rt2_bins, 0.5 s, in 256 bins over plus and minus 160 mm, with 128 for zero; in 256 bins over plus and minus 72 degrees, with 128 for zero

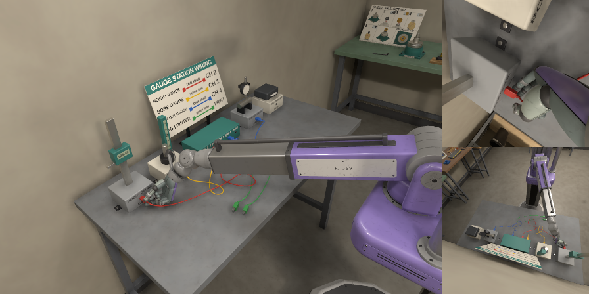R 817 396 902, 35 93 -13, 15 -19 -97, 21, tips 3 41 120, 21 82 124, 3 73 124, -8 25 75, -19 28 73. Base. Camera 21 808 1720, 56 -59 -58, -76 -65 -6

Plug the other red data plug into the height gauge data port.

0 127 128 129 128 128 128 173 144 138 127 128 122 128 128 146 128 128 128 128 128 128 128 128 128 128
